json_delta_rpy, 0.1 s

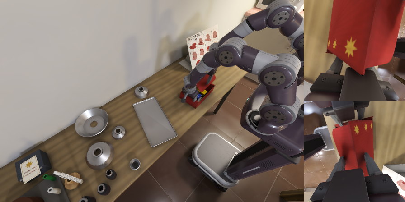R 430 7 181, -1 1 -100, 100 -1 -1, 61. L 436 121 88, 0 -37 -93, -100 1 0, 60. Base. Camera 191 744 844, 43 -43 -79, -71 -70 -1

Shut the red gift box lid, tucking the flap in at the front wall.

{"right": {"position": {"x": 1.0, "y": 0.7, "z": -8.7}, "grip": 0.64}}
